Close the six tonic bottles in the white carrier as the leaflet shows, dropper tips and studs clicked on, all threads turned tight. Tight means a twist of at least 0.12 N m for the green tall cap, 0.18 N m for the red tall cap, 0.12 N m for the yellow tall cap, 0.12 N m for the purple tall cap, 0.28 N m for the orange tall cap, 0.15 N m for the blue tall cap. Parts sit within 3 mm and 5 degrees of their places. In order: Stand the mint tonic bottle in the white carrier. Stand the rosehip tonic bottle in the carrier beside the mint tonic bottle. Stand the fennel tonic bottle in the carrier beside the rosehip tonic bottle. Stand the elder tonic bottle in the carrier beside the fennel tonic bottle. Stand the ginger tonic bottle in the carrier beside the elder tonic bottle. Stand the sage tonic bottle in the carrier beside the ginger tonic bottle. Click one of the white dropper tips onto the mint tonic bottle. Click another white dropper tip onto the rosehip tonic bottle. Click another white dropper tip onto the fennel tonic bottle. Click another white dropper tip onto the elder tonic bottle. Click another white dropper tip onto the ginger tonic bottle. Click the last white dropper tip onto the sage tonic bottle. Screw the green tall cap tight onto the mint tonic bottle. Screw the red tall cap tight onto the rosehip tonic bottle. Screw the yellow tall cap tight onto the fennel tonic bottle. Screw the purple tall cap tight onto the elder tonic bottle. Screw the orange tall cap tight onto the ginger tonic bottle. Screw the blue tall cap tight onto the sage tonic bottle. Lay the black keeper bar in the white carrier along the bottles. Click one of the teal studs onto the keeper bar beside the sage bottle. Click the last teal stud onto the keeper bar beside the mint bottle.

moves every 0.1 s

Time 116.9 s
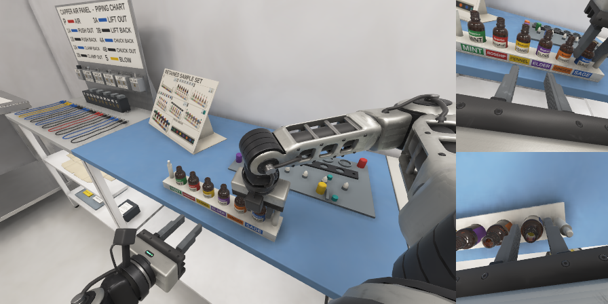C533 R522593330511597523589500455038e586532329 L480593322548517586587500451041e402579225

R500498500
R500491500
R500482500
R500474500
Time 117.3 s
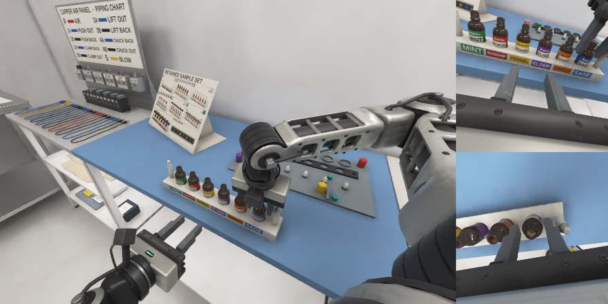C533 R522589330511597523589500455038e587531328 L480593322548517586587500451041e402579225

R500469502e500488499
R501472511499501500500e503490498
R503479523497501501500e506494495
R504491538496500502500
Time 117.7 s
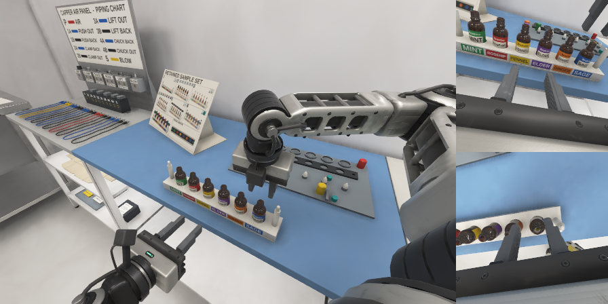C533 R522577335511597521589500455038e588528327 L480593322548517586587500451041e402580225

R504500548495500503500
R505506552495501503500
R505509553495501503500
R504511552495500502500
